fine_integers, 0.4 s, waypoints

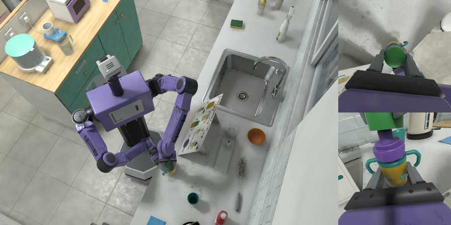R 464 90 41, 93 30 -21, 31 -95 0, 60. L 474 90 152, 14 -6 -99, -37 -93 0, 52. Base. Camera 940 -27 1735, -43 15 -89, 44 89 -6
46417,9033,4051,-22715,-3562,-18398,6013,47370,8964,15199,30490,-5858,2280,5220,0,0,0

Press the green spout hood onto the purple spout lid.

46458,9058,4047,-22712,-3568,-18415,5000,47263,8968,14686,30539,-5751,2235,4317,-1,-1,-6
